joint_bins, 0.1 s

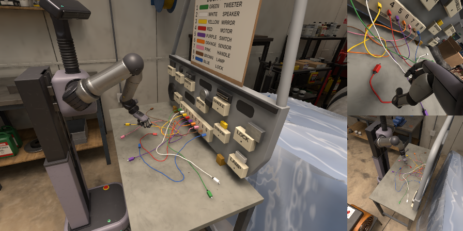R joints 125 14 38 136 67 71 -12, 372 -81 93, 7 7 -100, 69 -72 0, 20, tips 14 15 91, 14 59 92, 5 36 62, -9 33 56. Torso joints 808. Base. Camera 177 -981 673, 34 81 -48, 93 -37 3

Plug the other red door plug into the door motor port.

129 127 127 127 126 124 116 60 128 127 128 128 126 127 128 128 128 128 128 128 128 128 128 128
